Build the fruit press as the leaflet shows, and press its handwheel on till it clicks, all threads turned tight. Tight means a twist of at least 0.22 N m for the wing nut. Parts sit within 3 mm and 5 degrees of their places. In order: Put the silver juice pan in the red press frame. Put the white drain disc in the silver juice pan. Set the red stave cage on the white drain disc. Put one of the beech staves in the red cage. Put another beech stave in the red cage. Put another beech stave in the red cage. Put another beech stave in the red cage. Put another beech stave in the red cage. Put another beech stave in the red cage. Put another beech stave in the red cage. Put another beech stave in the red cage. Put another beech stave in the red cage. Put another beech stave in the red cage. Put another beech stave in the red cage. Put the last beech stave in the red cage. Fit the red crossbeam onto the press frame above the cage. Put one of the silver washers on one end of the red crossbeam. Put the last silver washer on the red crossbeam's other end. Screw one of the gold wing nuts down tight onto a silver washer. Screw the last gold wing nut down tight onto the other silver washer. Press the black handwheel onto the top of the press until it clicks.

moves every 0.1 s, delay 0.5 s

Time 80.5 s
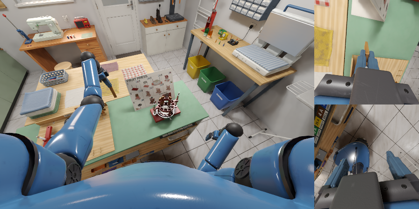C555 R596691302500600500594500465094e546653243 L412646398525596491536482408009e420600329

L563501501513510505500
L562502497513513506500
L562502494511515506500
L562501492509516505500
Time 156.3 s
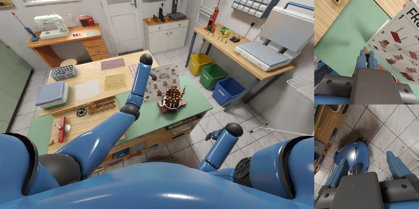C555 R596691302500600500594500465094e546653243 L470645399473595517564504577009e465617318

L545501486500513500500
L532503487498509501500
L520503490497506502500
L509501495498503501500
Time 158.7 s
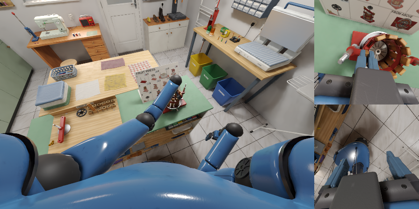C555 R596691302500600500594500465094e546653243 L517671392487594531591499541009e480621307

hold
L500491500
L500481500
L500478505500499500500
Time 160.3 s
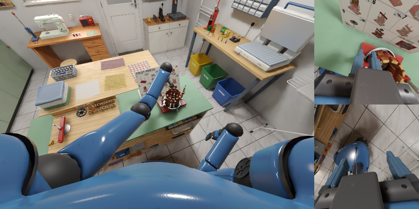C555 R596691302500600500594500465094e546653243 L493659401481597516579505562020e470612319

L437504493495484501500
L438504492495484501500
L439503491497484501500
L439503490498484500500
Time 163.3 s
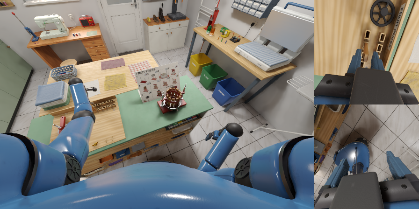C555 R596691302500600500594500465094e546653243 L354680374484599493463500593028e404619310

hold
L500499500
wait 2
L500494500
L500484500
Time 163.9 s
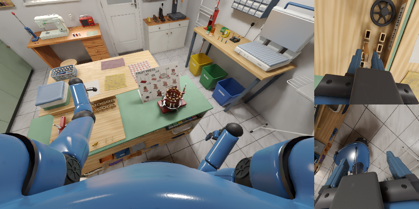C555 R596691302500600500594500465094e546653243 L354680374484599493463500593013e404619310

L502475500500501500500
L504469500500502500500
L512469503499504500500
L523475507499509500500
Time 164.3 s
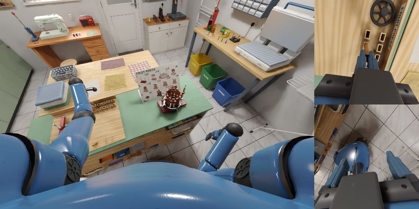C555 R596691302500600500594500465094e546653243 L354679374484599493463500593009e404619310

L536481512498514500500
L549486517498518499500
L557489521498520499500
L561492521498521499500
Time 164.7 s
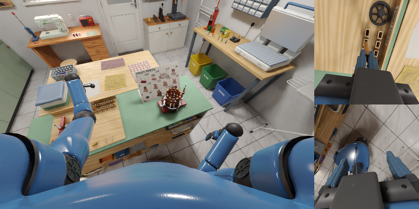C555 R596691302500600500594500465094e546653243 L356667375484599494466500594009e406619310

L561493520499522499500
L561493519499522499500
L562492518499522498500
L562492517500522498500
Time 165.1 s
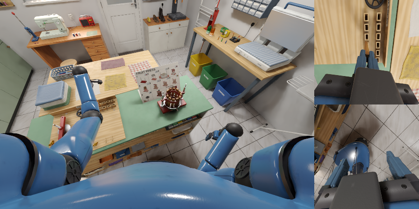C555 R596691302500600500594500465094e546653243 L376660382483598496491503600009e415622312

L562492515500522499500
L563492513500523499500
L563492512500523499500
L563492510500523499500
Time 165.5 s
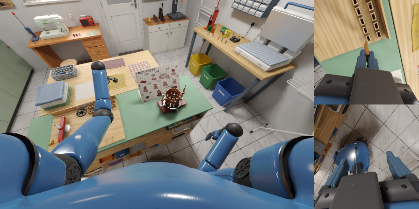C555 R596691302500600500594500465094e546653243 L403657390484599499525505597009e428622316

L564492508500523499500
L564491507501523499500
L564491506501523499500
L563491504501523499500
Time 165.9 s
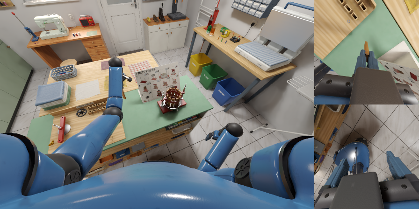C555 R596691302500600500594500465094e546653243 L431654396485599505556504582009e440621318

L564490502501523499500
L565490501501523499500
L565491500501524499500
L564491499502524498500
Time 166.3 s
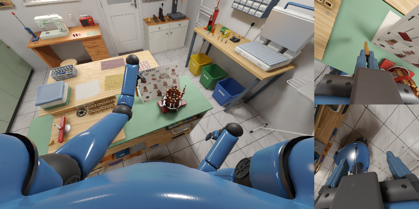C555 R596691302500600500594500465094e546653243 L456651399489599510579503561009e450620319

L561492498502522498500
L555495497501520499500
L545498497501517499500
L530501498501511500500
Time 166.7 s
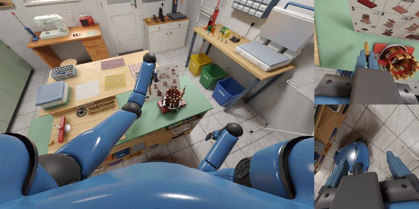C555 R596691302500600500594500465094e546653243 L484647400494599514595502530009e463615320

L516502499500506500500
L506500499
hold
hold
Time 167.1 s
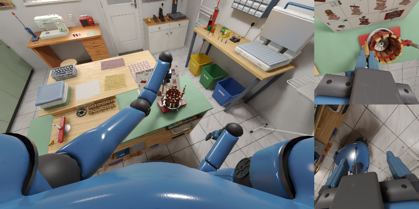C555 R596691302500600500594500465094e545653243 L512644399501599517600500494009e477606320

L499500500
L499503500
L499509501
L498515501
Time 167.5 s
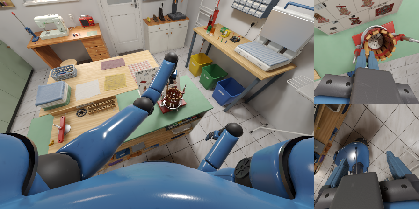C555 R596691302500600500594500465094e546653243 L517645399502599517599500489009e479605320

L499517501
L499522500
L500529500
L500533500
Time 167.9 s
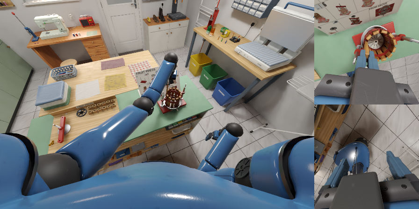C555 R596691302500600500594500465094e546653243 L516647399502599517599500489009e479605320

L500533500
L500529499
L500522499
L500517500
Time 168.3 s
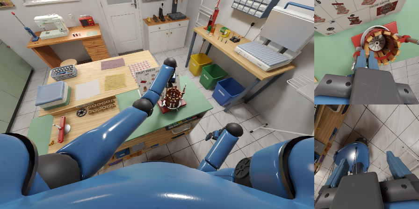C555 R596691302500600500594500465094e546653243 L516657399502599517599500489009e478607319

L500513500
L499509499500500499510
L499504499
L500501500
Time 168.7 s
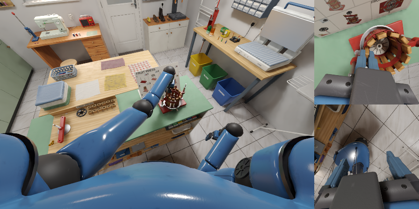C555 R596691302500600500594500465094e546653243 L516670399502599517599500489009e478608318

hold
hold
hold
hold
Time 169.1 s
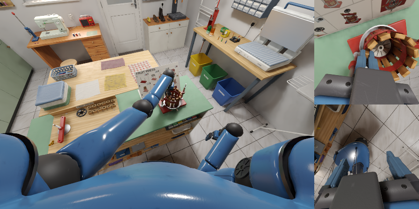C555 R596691302500600500594500465094e546653243 L516674399502599517599499489011e478608319

L500490500
L499481500500499500500
L494480499499498501500
L486484498498497501500
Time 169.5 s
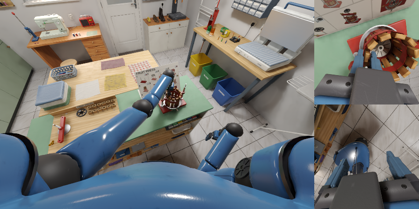C555 R596691302500600500594500465094e546653243 L516674399502599517599499489019e478608319

L475487497497494501500
L463492496496491502500
L449498494493488503500
L440502492491486503503
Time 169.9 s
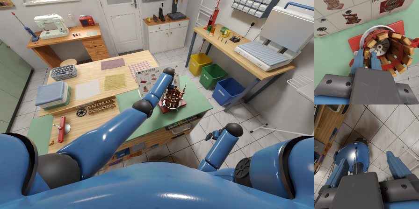C555 R596691302500600500594500465094e546653243 L515668399502599516600500491019e477609318

L437506490491485503500
L436509488492485503504
L437509488493486504500
L437509487493486504500
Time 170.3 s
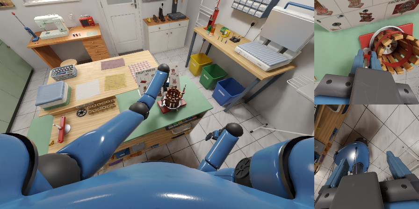C555 R596691302500600500594500465094e546653243 L499664397497599510600502504019e470614318

L437509487494485504500
L437509487495485503500
L438508486496485503500
L438507484496485503504
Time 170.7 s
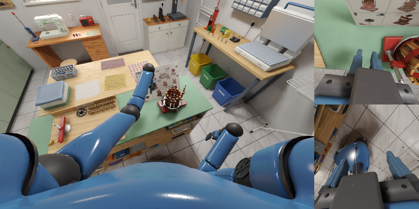C555 R596691302500600500594500465094e546653243 L472668393492600496596508525023e458619317

L439507483497486503500
L439506483498486504505
L439506482499485504500
L439506481500485503500
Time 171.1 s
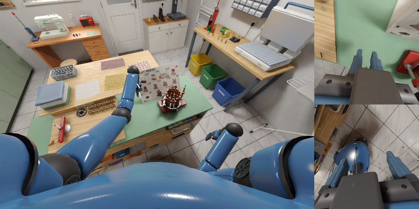C555 R596691302500600500594500465094e546653243 L444671387490599487588515545023e445624316

L439505481501486503500
L440504480501486504503
L440503478502486505500
L440503478503486505500
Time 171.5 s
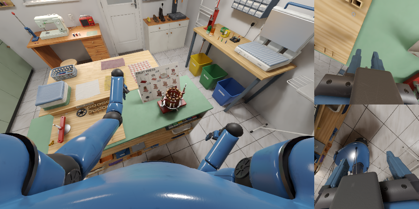C555 R596691302500600500594500465094e546653243 L417675379489598481575521563028e433627312

L441503477503486504500
L441502476504486505500
L441501475504486506500
L441501475505486506500
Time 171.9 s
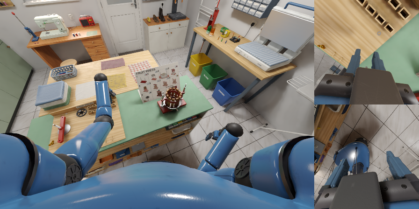C555 R596691302500600500594500465094e546653243 L390677370488597480558523578031e422630307

L442500474506487506500
L442500473506487507500
L442500473506487507500
L442499473507487507500
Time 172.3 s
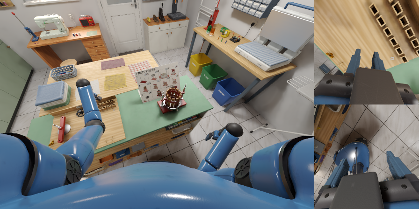C555 R596691302500600500594500465094e546653243 L364678360485597483538521590031e412630301

L442499472508487508500
L443499471507487508500
L448498474507488507500
L455497478506490507500
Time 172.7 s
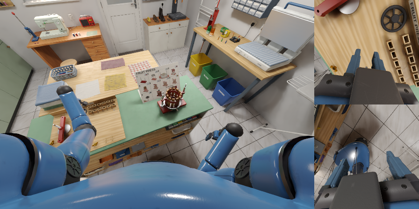C555 R596691302500600500594500465094e546653243 L338678348479597488517515597031e402630295

L467498484504493505500
L480499490503496503500
L491499495502498502500
hold
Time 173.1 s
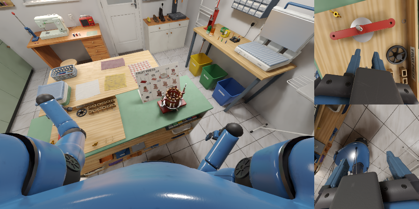C555 R596691302500600500594500465094e546653243 L313678336471596494497505600031e392627289

hold
hold
L500500500
hold
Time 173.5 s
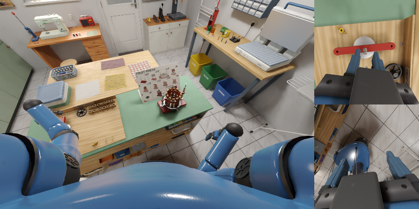C555 R596691302500600500594500465094e546653243 L303677331466594497489500599031e388625287

L500501500
L501507499500499500500
L502514498
L501518499
L500519500
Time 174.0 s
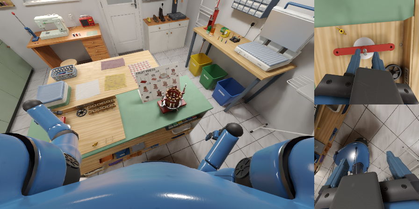C555 R596691302500600500594500465094e546653243 L303677331466594497489500599031e388625287

L500517500
L500515500
L500509500
hold
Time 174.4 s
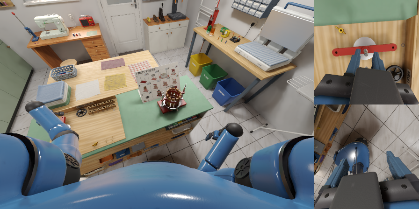C555 R596691302500600500594500465094e546653243 L303683331466594496488500599031e388626287

hold
L500499500500500500469
hold
hold
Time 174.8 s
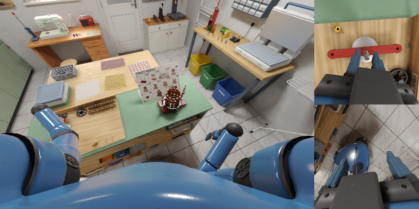C555 R596691302500600500594500465094e546653243 L303689331466594496488500599031e388625287

hold
hold
hold
hold
hold
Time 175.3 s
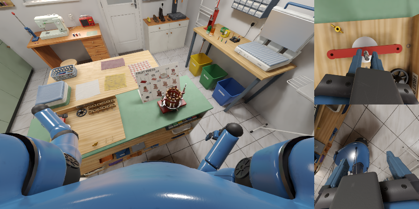C555 R596691302500600500594500465094e546653243 L303689331466594496488500599014e388625287

L501493500
L503485502
L510476510500501501500
L521474519500503502500
L534476528499505501500
L542480536499506501500
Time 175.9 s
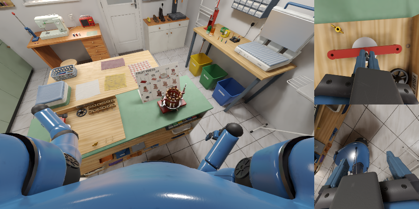C555 R596691302500600500594500465094e546653243 L303688331466594496488500599011e388626287

L548486540500507500500
L552489539501509500500
L554488536501510500500
L556486532500510500500
